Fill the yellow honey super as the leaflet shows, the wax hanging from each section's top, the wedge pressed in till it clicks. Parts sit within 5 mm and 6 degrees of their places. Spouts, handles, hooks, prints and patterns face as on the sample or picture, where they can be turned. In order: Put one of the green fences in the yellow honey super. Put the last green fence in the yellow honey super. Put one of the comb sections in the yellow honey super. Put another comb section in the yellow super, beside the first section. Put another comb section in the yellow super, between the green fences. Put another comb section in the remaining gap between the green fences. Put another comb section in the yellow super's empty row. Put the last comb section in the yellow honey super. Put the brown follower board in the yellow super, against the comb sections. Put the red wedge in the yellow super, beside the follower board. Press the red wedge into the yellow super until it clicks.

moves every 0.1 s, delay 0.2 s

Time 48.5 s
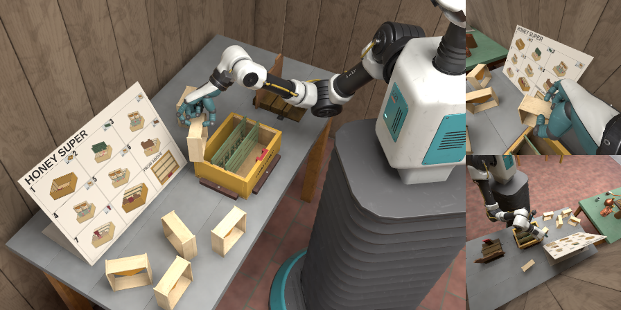C550 R477740478493587451401499512020t517523607i517570608m507544564r490543557l479541552e574737505

R519498508500518500500t499503499l500499500
R517498507500516500500t499504498i501493497m500500499
R513499506500513500500t500504498r500500499
R509499504500509500500m500501498l500501499
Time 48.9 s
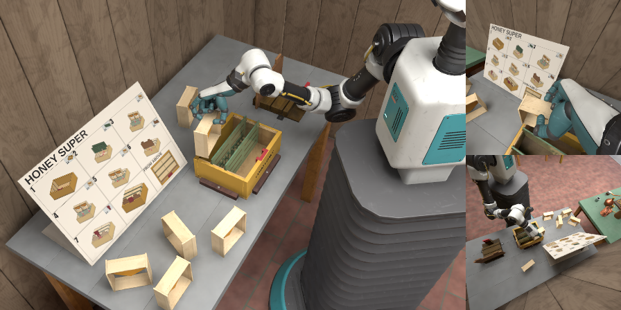C550 R485739482480587454407499538020t517523607i517570608m506544565r490543557l478541552e584741504

R506499502500505500500t500502498i501495498
Rm500500501r500500501l501500501
R501499499501501500500m500499503r500499502l501499502
Rt499501499r500499502l501499502
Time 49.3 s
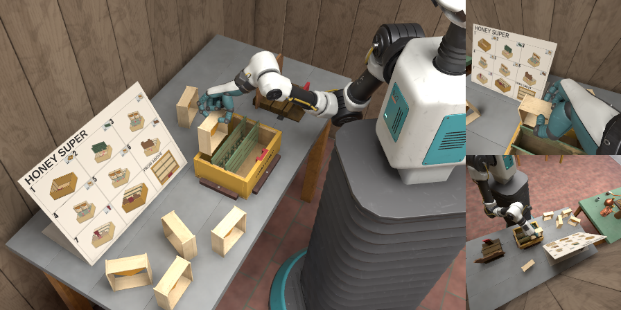C550 R488739484475587457412499548020t517523607i517570608m506545563r490543556l478542551e589743501

hold
hold
hold
hold
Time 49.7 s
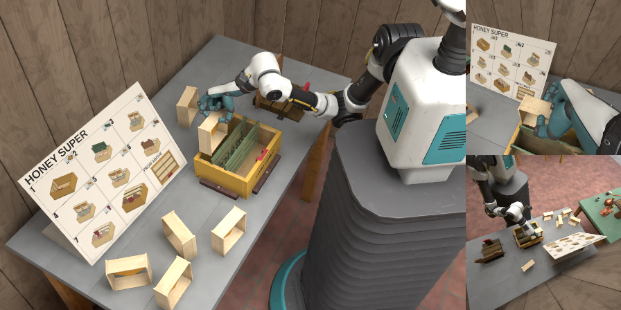C550 R488740484475587458413498549020t516522607i517569608m506544566r490542558l479541553e589743500

hold
hold
R499499498
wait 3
R500499500500501499500
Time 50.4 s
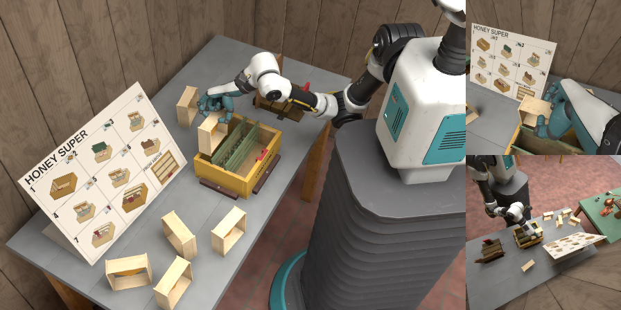C550 R488740484475587458413498549020t516522607i517569608m506544566r490542558l479541553e589743499

R500501500501502498500
R500504500
R501507499
R502510499
R502511498500501500500
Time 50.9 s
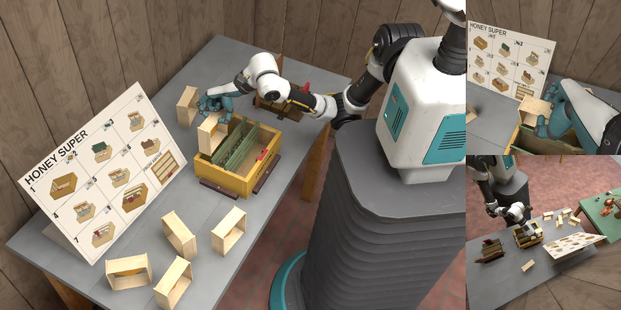C550 R487741484475588459414499550020t516522607i517569608m506544566r490542558l479541553e588744498

R502511498
R501511498
R501510499
R500509499
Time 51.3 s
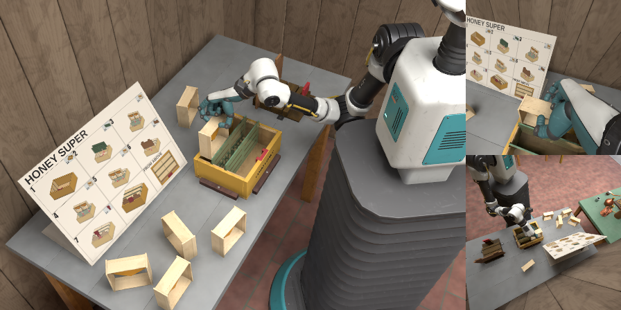C550 R488745484475588459414500551020t516522607i517569608m506544566r490542558l479541553e591745496

R500505499
hold
Rt501502499i500496499m500500501r500500501l500500501
hold
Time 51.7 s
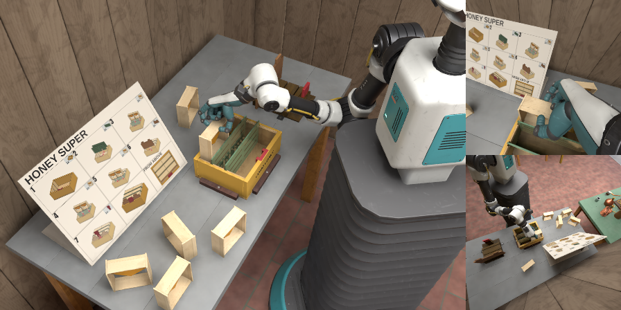C550 R488749484475588459414500551020t516522607i517569608m506544566r490542558l479541553e593745495

hold
R500506498
R499514497
R499524496
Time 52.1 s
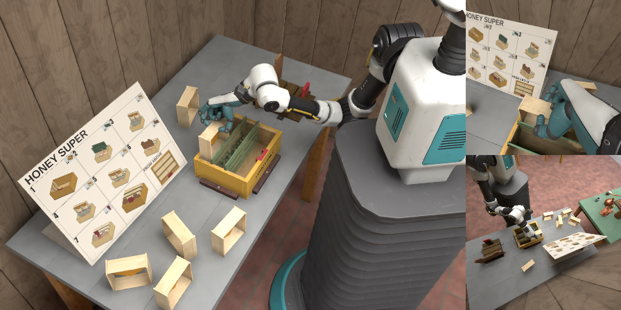C550 R488749484475588459414500551020t517522607i517570608m506544567r490542559l478541554e593745495

R499527496i501495498
R500527497t500503499i501494498m500500499r500500499l501500499
R500523499m500500498r500501498
R500517499t500504498i501493497m500500497l500501498
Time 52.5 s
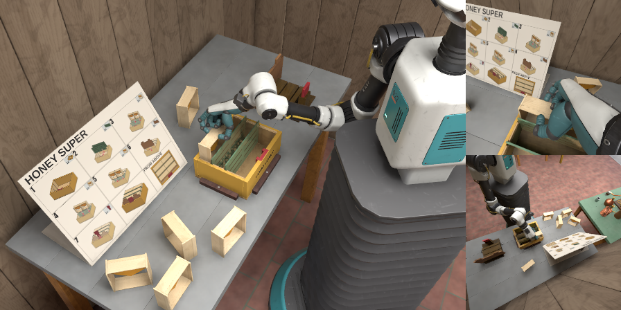C550 R487758483475588459414500551020t517522607i517570608m506544567r490542559l478541554e596746492

R500512499i501494498m500500498
Rt500501499i500498499m500500501r500499500l500500501
Rt500499500i500501500m500500502r500499501
Rt500496501i500503500
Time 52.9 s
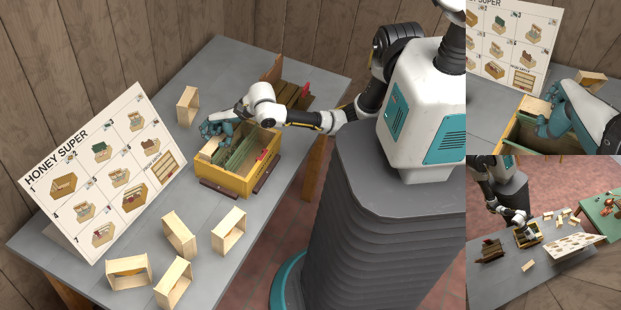C550 R488766483475588459414500551020t517523607i517570608m506544564r490543558l478541552e598747491

Rt498495501i499505500
R500499499t500497500i500505500m500500503r500500502l500500502
Ri500503499m500499505
Rr500500502
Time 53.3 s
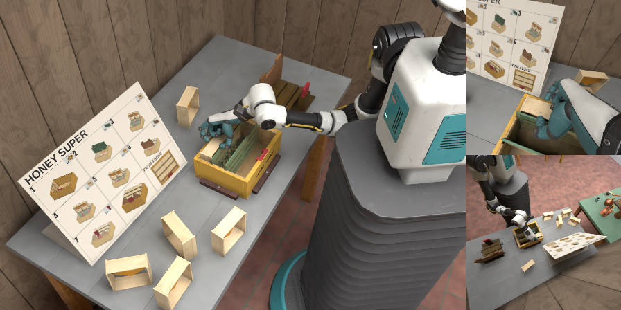C550 R488766483475588459414500551025t516519607i517573609m506544566r490542559l478541553e599747490

Rm500500503r500500502l500500502
Rm500500503
Rr500500502
Rt500501500i500499500m500500502r500500502l500500501
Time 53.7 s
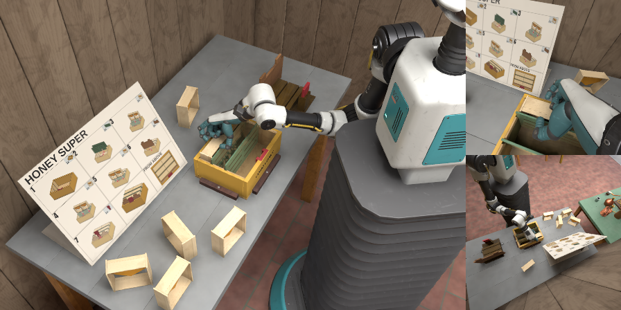C550 R487766483475588459414500551027t517518607i517576608m506543572r490542562l478541556e599747490

Rr500500502
hold
R499495500r500499501l501499501
R498490503500499500500r500499501
R495488512500498500500t499498500i499502500r500499501
R490492524500497500500r500499501l500499501
